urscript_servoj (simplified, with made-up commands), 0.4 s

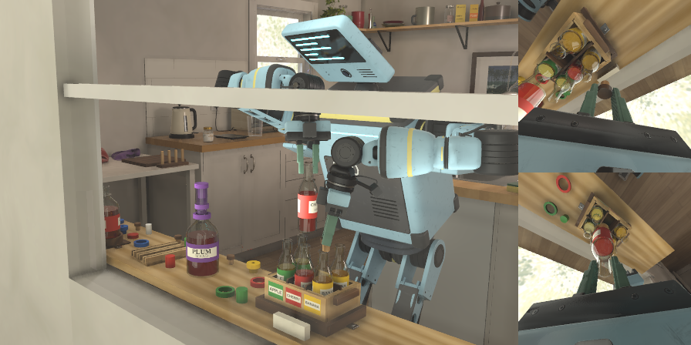R joints 135 13 -89 105 105 -81 44, 402 42 367, 13 16 -98, -75 66 1, 25. L joints 116 46 -94 113 -92 76 -164, 480 167 229, 14 -16 -98, 78 62 1, 25. Torso joints 442. Base. Camera 1446 905 599, -70 -69 -18, -71 71 0
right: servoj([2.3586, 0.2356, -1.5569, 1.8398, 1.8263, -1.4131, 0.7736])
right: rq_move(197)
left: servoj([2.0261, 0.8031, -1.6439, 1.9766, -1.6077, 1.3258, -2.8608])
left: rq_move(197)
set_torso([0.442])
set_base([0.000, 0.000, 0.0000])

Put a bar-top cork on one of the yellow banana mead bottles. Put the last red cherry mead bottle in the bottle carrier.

right: servoj([2.2832, 0.1445, -1.6678, 1.8731, 1.6967, -1.2811, 0.8845])
right: rq_move(226)
left: servoj([2.0371, 0.8080, -1.6378, 1.9815, -1.6021, 1.3344, -2.8609])
left: rq_move(211)
set_torso([0.439])
set_base([0.000, 0.000, -0.0002])
